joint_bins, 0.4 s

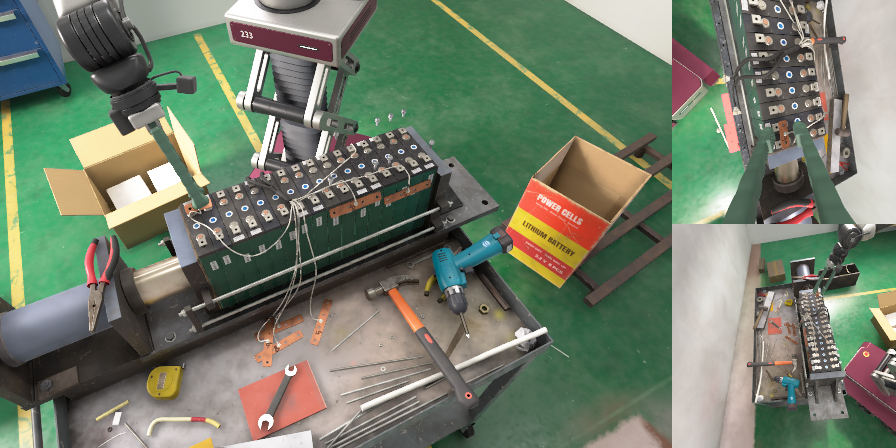R joints 37 71 75 91 120 -51 -98, 652 125 273, 15 41 -90, 59 69 41, 29. Torso joints 214. Camera 1012 530 825, -56 -24 -80, -37 93 -1

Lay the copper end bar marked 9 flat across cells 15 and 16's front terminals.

131 123 133 130 131 125 127 109 128
